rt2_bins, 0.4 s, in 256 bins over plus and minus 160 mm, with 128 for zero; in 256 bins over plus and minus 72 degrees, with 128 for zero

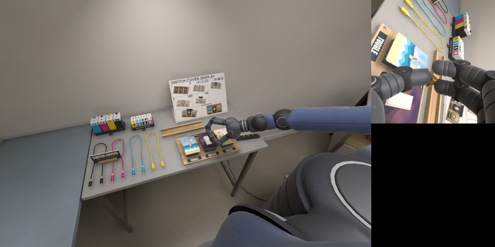R 553 -457 1032, 63 61 -47, 64 -7 77, 2, tips 0 -14 159, 15 8 159, -15 12 161. Base. Head -32 43. Camera 122 -54 1644, 62 -38 -68, -53 -85 0

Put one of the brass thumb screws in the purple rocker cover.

0 121 116 125 174 130 118 255 128 128 128 128 128 128 128 128 128 128 128 128 128 128
